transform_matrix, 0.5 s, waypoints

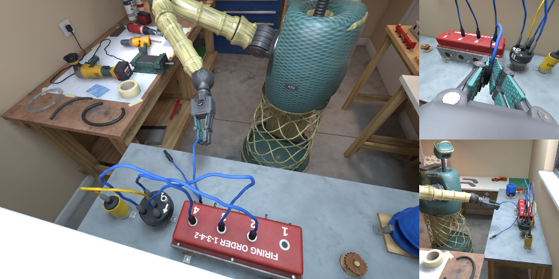R 719 -164 1017, 80 47 -37, 41 -88 -24, 13. Base. Camera 1037 103 1536, -49 -37 -79, -52 85 -8
matrix: 0.440 0.411 0.798 0.719 -0.034 -0.881 0.472 -0.164 0.897 -0.235 -0.374 1.017; gripper: 0.013
base: 0.000 0.000 0.000

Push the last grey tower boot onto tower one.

matrix: 0.164 0.327 0.931 0.828 -0.055 -0.939 0.339 -0.197 0.985 -0.107 -0.136 1.018; gripper: 0.000
base: 0.000 0.000 0.001
